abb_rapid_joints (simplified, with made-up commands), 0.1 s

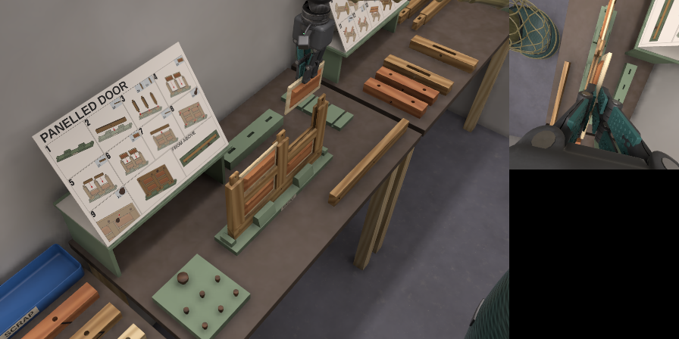R joints 135 40 56 88 -55 -88 -48, 779 -249 381, 2 6 -100, 100 -7 1, 6. Torso joints 561. Camera 285 661 1187, 38 -54 -75, -81 -58 0
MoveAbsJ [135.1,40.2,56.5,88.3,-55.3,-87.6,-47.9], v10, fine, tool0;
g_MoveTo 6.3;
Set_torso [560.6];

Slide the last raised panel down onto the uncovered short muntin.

MoveAbsJ [134.8,40.2,56.3,90.0,-54.7,-86.2,-46.6], v150, fine, tool0;
g_MoveTo 0.4;
